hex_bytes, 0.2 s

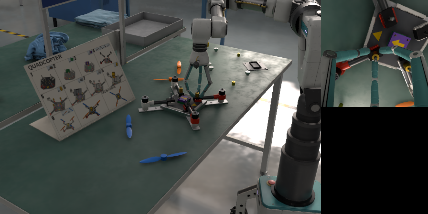R 157 760 1474, 0 100 0, -72 0 69, 25, tips 0 -18 199, 16 9 199, -17 11 199. Base. Camera 817, 0 49 87, 100 0 0

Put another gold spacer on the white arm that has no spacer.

800800800800800800D7980080080080080080080C7EB800800800800
